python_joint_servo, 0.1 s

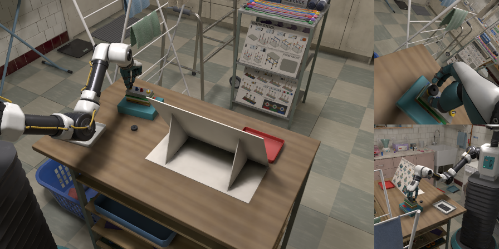R joints 43 21 80 21 -85 -3, 616 -380 133, -1 1 -100, 100 0 -1, 30, tips 15 24 124, 24 70 125, 6 70 125, -10 40 61, -22 40 54. Torso joints 360. Base. Camera -614 -804 993, 75 11 -65, 14 -99 -1
arm.servo_j([0.751, 0.368, 1.393, 0.369, -1.488, -0.057])
arm.gripper.move(0.030)
arm.move_thumb(0.015, 0.024, 0.124)
arm.move_index(0.024, 0.070, 0.125)
arm.move_middle(0.006, 0.070, 0.125)
arm.move_ring(-0.010, 0.040, 0.061)
arm.move_little(-0.022, 0.040, 0.054)
torso.move(0.360)
base.move(0.000, 0.000, 0.000)

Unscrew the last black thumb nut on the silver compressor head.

arm.servo_j([0.758, 0.232, 1.361, -0.078, -1.511, 0.406])
arm.gripper.move(0.032)
arm.move_index(0.024, 0.069, 0.125)
arm.move_middle(0.006, 0.071, 0.126)
arm.move_ring(-0.010, 0.039, 0.064)
arm.move_little(-0.021, 0.040, 0.057)
